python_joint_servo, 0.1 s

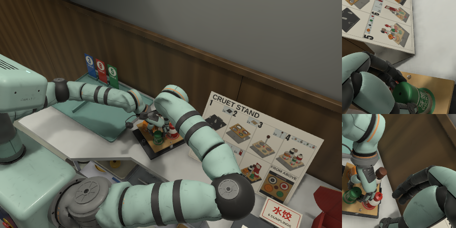R joints 97 86 -73 128 107 -66 54, 441 -177 1094, 0 0 -100, 82 57 0, 32, tips 12 16 105, 17 61 105, 3 62 105. L joints 73 23 -65 86 77 -66 34, 495 -94 891, 0 0 -100, -50 87 0, 29, tips 13 -18 104, 18 -59 105, 3 -60 105. Torso joints 248. Base. Camera -48 -516 1765, 56 37 -74, 55 -83 0
right.servo_j([1.697, 1.504, -1.270, 2.236, 1.862, -1.158, 0.934])
right.gripper.move(0.032)
right.move_thumb(0.012, 0.016, 0.105)
right.move_index(0.017, 0.061, 0.105)
right.move_middle(0.003, 0.062, 0.105)
left.servo_j([1.276, 0.409, -1.139, 1.509, 1.351, -1.151, 0.595])
left.gripper.move(0.029)
left.move_thumb(0.013, -0.018, 0.104)
left.move_index(0.018, -0.059, 0.105)
left.move_middle(0.003, -0.060, 0.105)
torso.move(0.248)
base.move(0.000, 0.000, 0.000)

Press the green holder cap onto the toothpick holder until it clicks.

right.gripper.move(0.033)
right.move_thumb(0.012, 0.017, 0.105)
left.servo_j([1.281, 0.414, -1.136, 1.513, 1.359, -1.157, 0.597])
left.gripper.move(0.014)
left.move_thumb(0.014, -0.026, 0.103)
left.move_index(0.018, -0.053, 0.104)
left.move_middle(0.003, -0.056, 0.104)
